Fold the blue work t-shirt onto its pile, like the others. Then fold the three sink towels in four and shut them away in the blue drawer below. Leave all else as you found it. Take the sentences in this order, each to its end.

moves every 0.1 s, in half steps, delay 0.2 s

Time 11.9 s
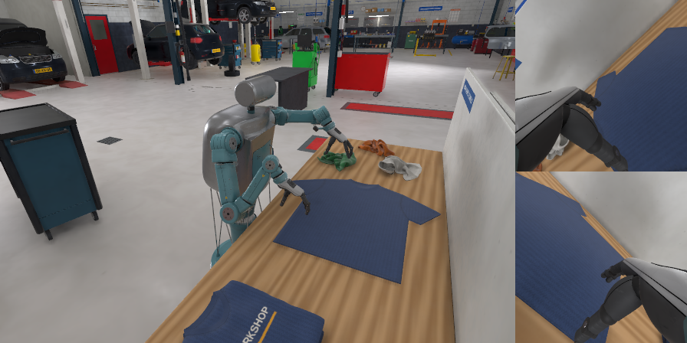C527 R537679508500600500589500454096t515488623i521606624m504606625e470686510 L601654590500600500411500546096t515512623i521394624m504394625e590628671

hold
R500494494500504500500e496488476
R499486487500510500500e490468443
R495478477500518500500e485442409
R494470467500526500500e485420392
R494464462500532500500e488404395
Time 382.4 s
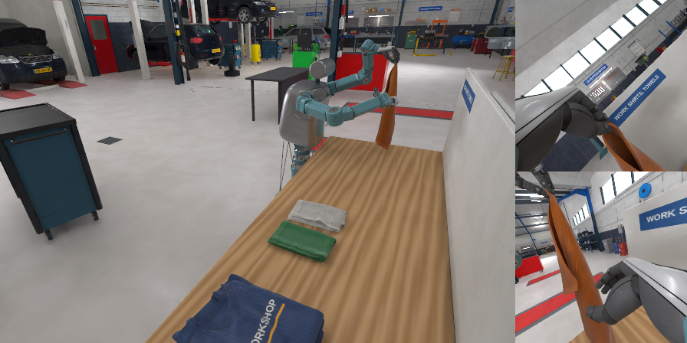C527 R701619701498548588599487510036t515522624i521572625m504572625e610623653 L717559732548577457444564552000t516459625i521451625m508450625e699593810

R511496509521504513500
R508498509520502512500
R507498504515502510500
R506498503513502507500
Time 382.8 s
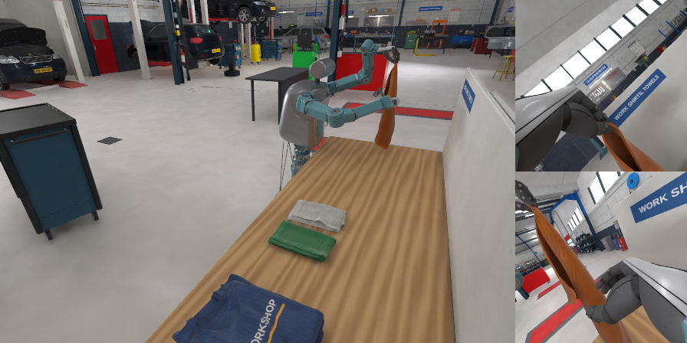C527 R703617703496532594600496506036t515522624i521572625m504572625e612625654 L717559732548577457444564552000t516459625i521451625m508450625e699593810

hold
hold
hold
hold
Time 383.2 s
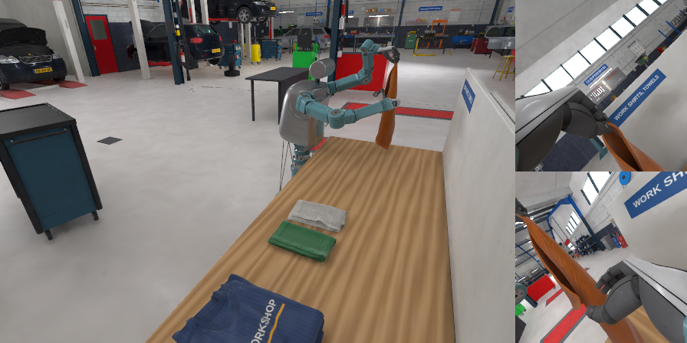C527 R704617704495525597600499505036t515522624i521572625m504572625e613626654 L717559732548577457444564552000t516459625i521451625m508450625e699593810

hold
hold
hold
hold
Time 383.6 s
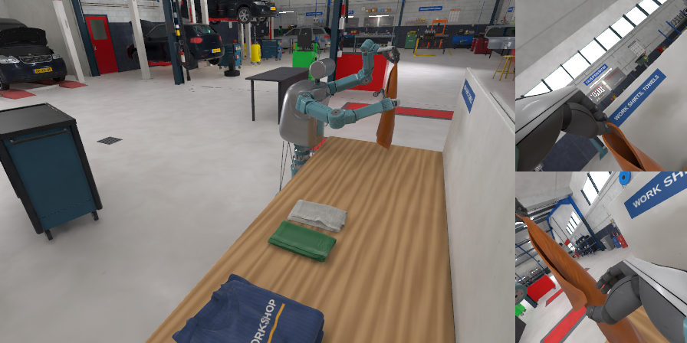C527 R704617704495525597600499505036t515522624i521572625m504572625e613626654 L717559732548577457444564552000t516459625i521451625m508450625e699593810

hold
hold
hold
hold
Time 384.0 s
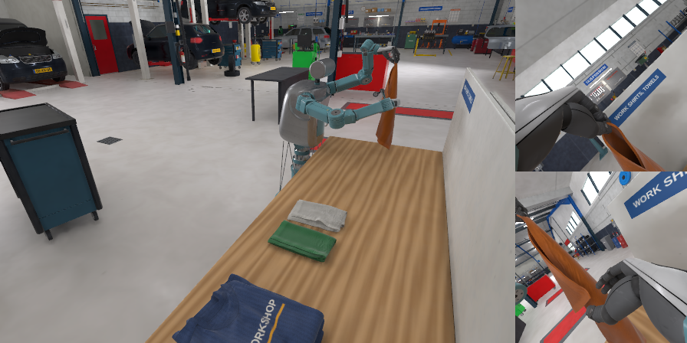C527 R704617704495525597600499505036t515522624i521572625m504572625e613626654 L717559732548577457444564552000t516459625i521451625m508450625e699593810

hold
hold
hold
hold
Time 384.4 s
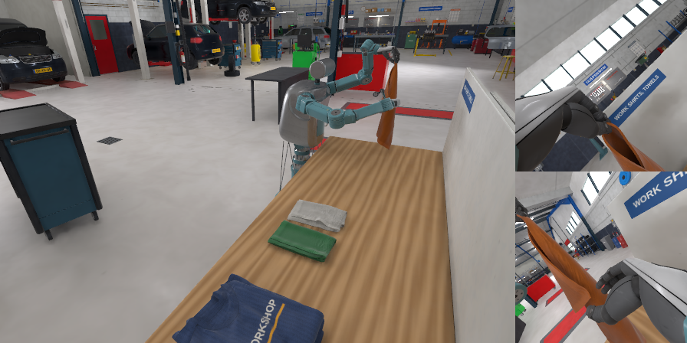C527 R704617704495525597600499505036t515522624i521572625m504572625e613626654 L717559732548577457444564552000t516459625i521451625m508450625e699593810

hold
hold
hold
hold
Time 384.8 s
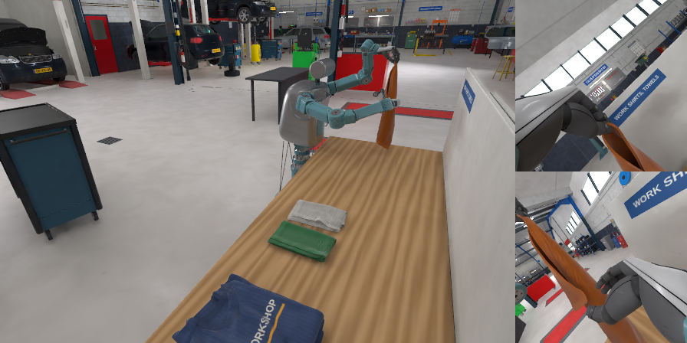C527 R704617704495525597600499505036t515522624i521572625m504572625e613626654 L717559732548577457444564552000t516459625i521451625m508450625e699593810

hold
hold
hold
hold
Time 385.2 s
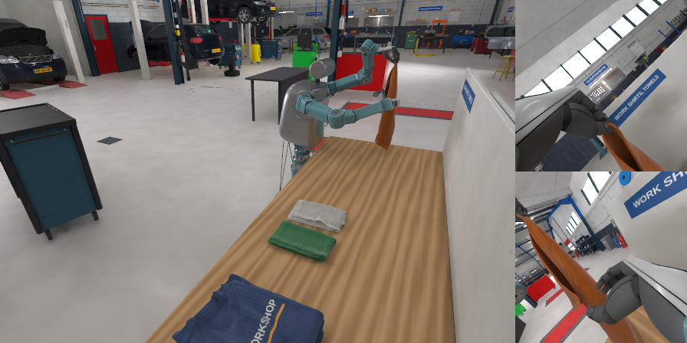C527 R704617704495525597600499505036t515522624i521572625m504572625e613626654 L717559732548577457444564552000t516459625i521451625m508450625e699593810

hold
hold
hold
hold
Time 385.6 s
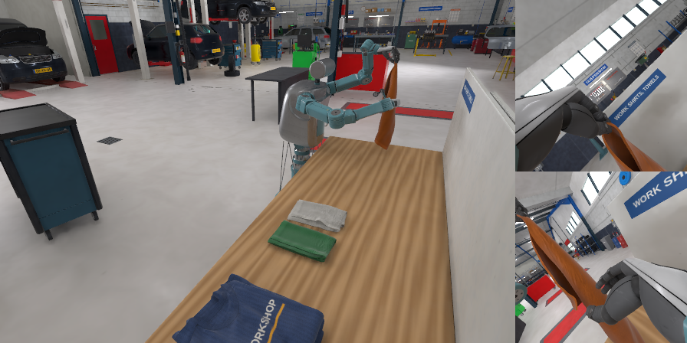C527 R704617704495525597600499505036t515522624i521572625m504572625e613626654 L717559732548577457444564552000t516459625i521451625m508450625e699593810

hold
hold
hold
hold
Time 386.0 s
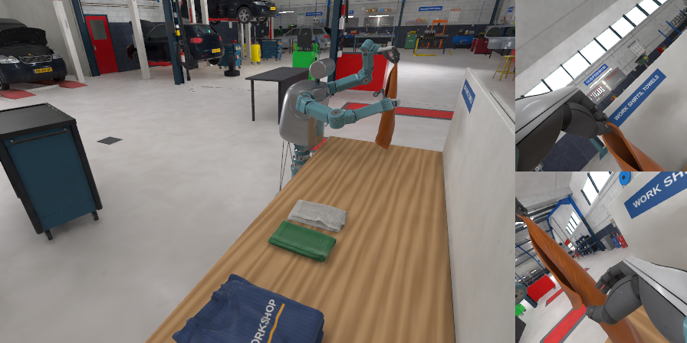C527 R704617704495525597600499505036t515522624i521572625m504572625e613626654 L717559732548577457444564552000t516459625i521451625m508450625e699593810

hold
hold
hold
hold
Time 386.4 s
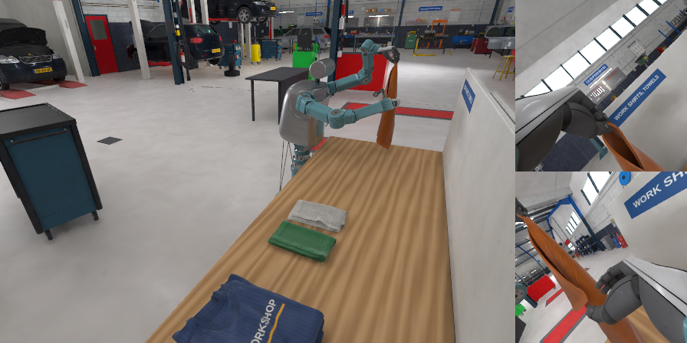C527 R704617704495525597600499505036t515522624i521572625m504572625e613626654 L717559732548577457444564552000t516459625i521451625m508450625e699593810

hold
hold
hold
hold
